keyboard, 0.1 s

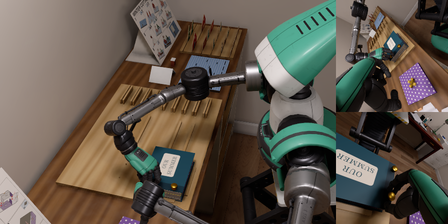R -64 1048 1027, 0 100 1, 89 0 -46, 23, tips 15 27 124, 24 66 125, 6 65 125, -10 40 66, -21 39 60. L -53 904 756, -28 96 9, -28 0 -96, 18, tips 17 -23 107, 17 -70 108, 6 -44 74, -10 -40 66, -21 -39 59. Base. Camera 1923, 0 60 80, 100 0 0

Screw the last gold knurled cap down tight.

R> q7 x7 thumb 0 1 0 index 0 -2 0 middle 0 -2 1 L> x1
